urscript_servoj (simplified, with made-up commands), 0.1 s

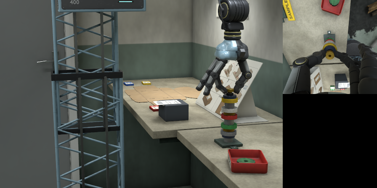R joints -64 60 -22 103 44 27 107, 495 473 215, 0 -1 -100, -9 -100 1, 21, tips 0 -23 175, 30 96 176, 0 21 177, -30 108 171. Torso joints 883. Base. Camera 1917 -149 511, -96 20 -20, 20 98 -1
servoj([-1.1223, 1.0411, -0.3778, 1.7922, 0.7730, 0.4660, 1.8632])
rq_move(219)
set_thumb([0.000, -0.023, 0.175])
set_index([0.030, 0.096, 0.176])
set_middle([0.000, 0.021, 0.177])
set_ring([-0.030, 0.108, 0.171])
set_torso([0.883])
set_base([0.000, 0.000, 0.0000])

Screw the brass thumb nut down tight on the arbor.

servoj([-1.1437, 1.0455, -0.4056, 1.7992, 0.8275, 0.4832, 1.9844])
rq_move(245)
set_thumb([0.000, 0.007, 0.160])
set_middle([0.000, -0.024, 0.151])
set_ring([-0.030, 0.108, 0.170])
set_base([0.000, 0.000, -0.0004])
